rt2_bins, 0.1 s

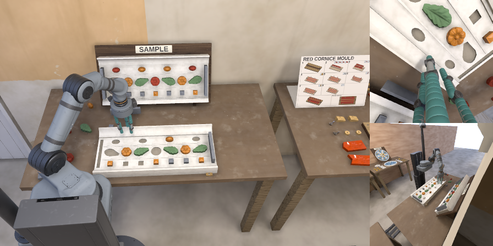R 502 -132 95, 0 -1 -100, -100 9 0, 42. Base. Camera -503 -326 1314, 64 -7 -76, -9 -100 2

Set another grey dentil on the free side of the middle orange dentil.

0 141 143 128 128 128 136 172 128 128 128
